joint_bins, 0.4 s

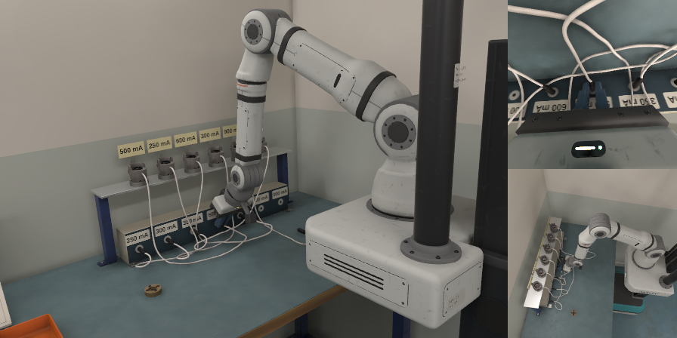R joints -10 55 116 12 -31 -3, 639 74 45, 64 0 -77, 0 100 0, 10. Torso joints 590. Camera -422 754 545, 77 -59 -26, -62 -78 -6

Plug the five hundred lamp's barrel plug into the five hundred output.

128 128 128 128 128 128 61 128
